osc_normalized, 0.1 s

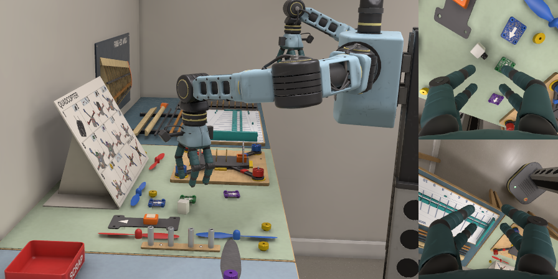R 325 -422 255, 0 0 -100, -70 71 0, 42, tips 19 -29 131, 19 29 131, -19 29 131, -19 -29 131. L 423 344 81, 0 -1 -100, 72 -69 1, 40, tips 19 28 131, 19 -28 131, -19 -27 131, -19 28 131. Base. Camera 9 1534 509, 29 -92 -26, -95 -31 2

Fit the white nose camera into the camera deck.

[0.000, 0.002, 0.001, 0.000, 0.000, 0.000, 0.25, 0.000, 0.000, 0.000, 0.000, 0.000, 0.000, 0.000, 0.000, 0.000, 0.000, 0.000, 0.000, 0.000, 0.016, -0.015, -0.002, -0.004, 0.007, 0.27, 0.000, 0.000, 0.000, 0.000, 0.000, 0.000, 0.000, 0.000, 0.000, 0.000, 0.000, 0.000, 0.000, 0.000, 0.000]
